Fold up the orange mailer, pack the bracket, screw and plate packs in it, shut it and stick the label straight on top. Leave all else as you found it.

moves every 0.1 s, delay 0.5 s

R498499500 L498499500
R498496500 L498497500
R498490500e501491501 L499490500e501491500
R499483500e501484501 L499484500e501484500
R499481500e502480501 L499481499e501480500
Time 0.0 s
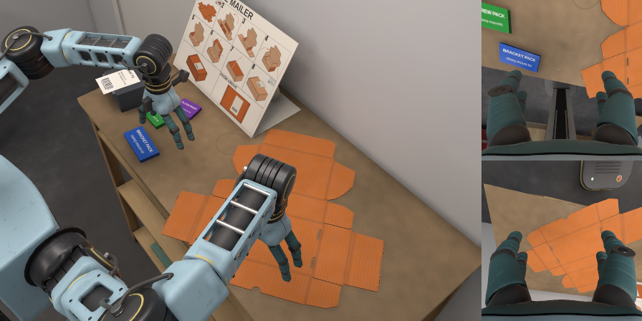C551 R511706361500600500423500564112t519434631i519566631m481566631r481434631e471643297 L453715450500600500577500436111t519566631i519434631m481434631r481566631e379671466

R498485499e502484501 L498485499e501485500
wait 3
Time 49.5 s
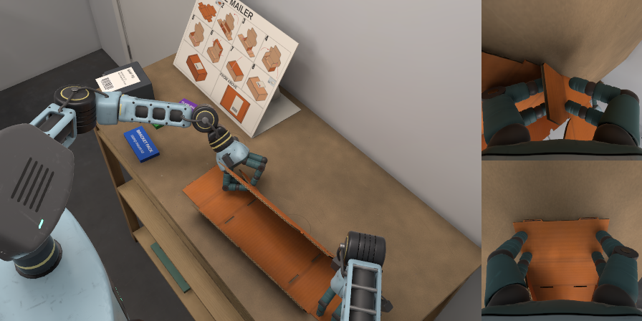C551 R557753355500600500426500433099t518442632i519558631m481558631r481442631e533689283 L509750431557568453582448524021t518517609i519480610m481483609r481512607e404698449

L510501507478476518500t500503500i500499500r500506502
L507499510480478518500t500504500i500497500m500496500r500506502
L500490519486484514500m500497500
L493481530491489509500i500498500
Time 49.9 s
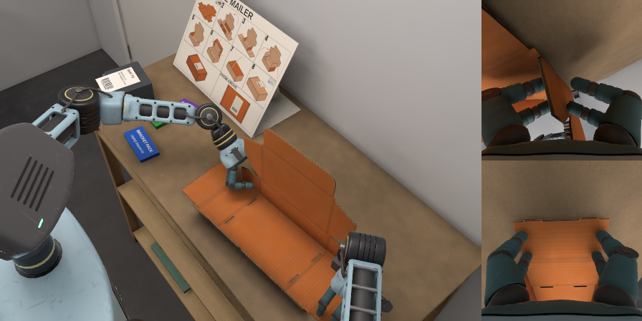C551 R557753355500600500426500433099t518442631i519558631m481558631r481442631e533689283 L512749432559564450577474558022t518518609i519480609m481482609r481515607e406698448

L488475537495493505500
Rt500500499r500501500 L487476536497496503500
Rr500501500 L492483524498498502500
Rr500501500 L497491511
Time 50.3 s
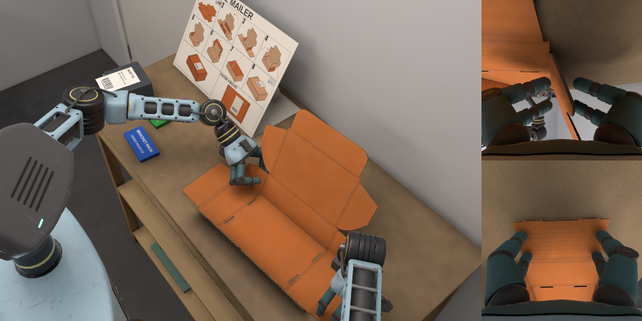C551 R557753355500600500426500433100t519442631i519558631m481558631r481442631e533689283 L513749436559564450562504578028t518522609i519478609m481478609r481522609e409697448

Rr500500501
Ri500502499
Rr500500501
Rt500500501 Lt500502500i500498500m500498500r500502500
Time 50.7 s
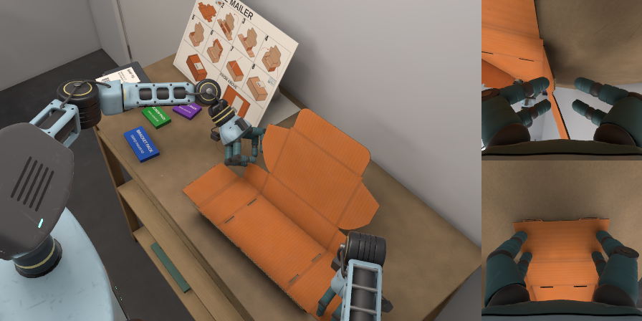C551 R557753356500600500426500433100t519442631i519558631m481558631r481442631e533689284 L509741447559564450557511582029t518523609i519477609m481477609r481523609e406694449

Ri500502500m500496501 L498500499499492505500t500513509i500486510m500486510r500514510
R500514497 L493499500497481511500t500519519i500483519m500483519r500517519
L488498500496472517500t500514517
L485498499494467519500
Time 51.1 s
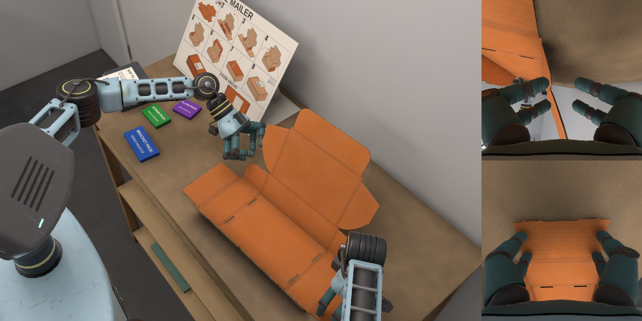C551 R557753355500600500426500433100t519442630i519558631m481558631r481442631e533689283 L509740448559564450557511582029t518523609i519477609m481477609r481523609e406694449

Rm500497501 L485498499494466520500t500503503i500495504m500495504r500505504
L485498500494465520500i500497502m500497502
Re500504500 L486497500494465520500e493474502
L487497500493465520500r500501501
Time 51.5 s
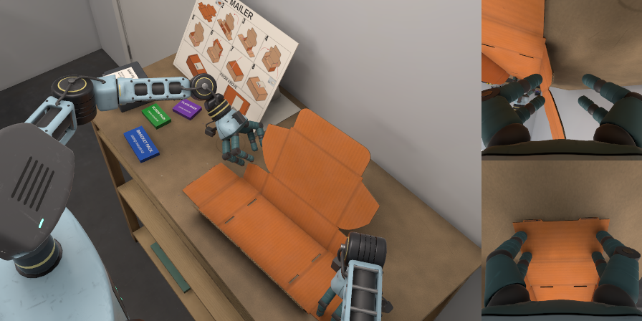C551 R557753355500600500426500433100t519442631i519558631m481558631r481442631e533689283 L507740448560569459541518589062t519540626i519462625m481462625r481538625e402690450

Rt500501500 L487497500493465520500
L486498501494465520500
L486498501494465520500
L487497501494465520500
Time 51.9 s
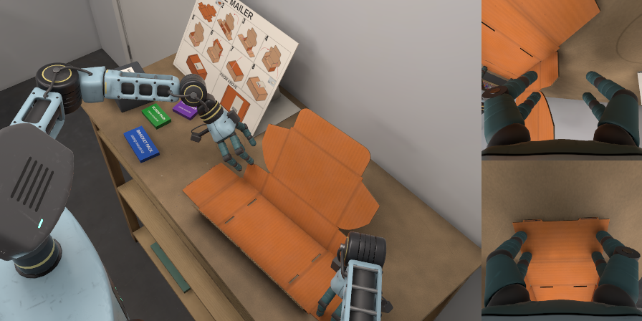C551 R556753355500600500426500433100t519441631i519558631m481558631r481442631e533689283 L501739449556580477498529596069t519543629i519457629m481457629r481543629e396683452

L494498505495468517500
L504499512497472514500
L520502523500479508500
L533503532503485502500
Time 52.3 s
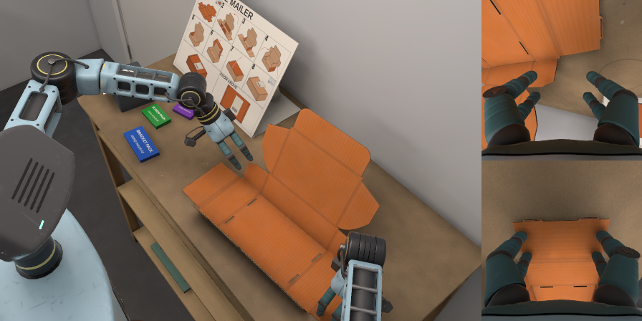C551 R557753355500600500426500433100t519442631i519558631m481558631r481442631e533689283 L496739450544590490454531583070t519543629i519457629m481457629r481543629e397676451

L534513525505491499500
L526525510505496498500
Rt500501501i500502501 L512529492502502499500
L497525479498508501500
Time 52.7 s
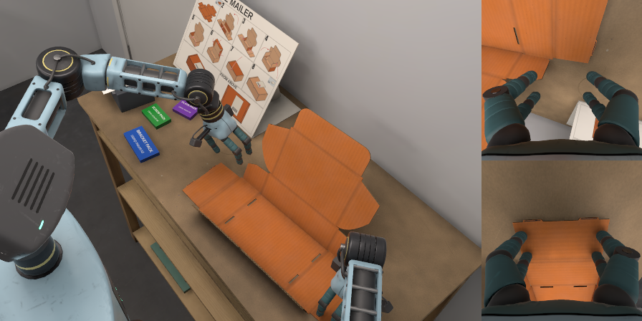C551 R557753355500600500426500433100t519442631i519558631m481558631r481442631e533689283 L495738454530595498425525562070t519543629i519457629m481457629r481543629e404673450

Rm500497502 L487516470495514504500
Rr500500499 L481509463492518508500e494501502
Ri500501500e499505499 L481505459492516511500e501498500
L484504455493512512500e506497498
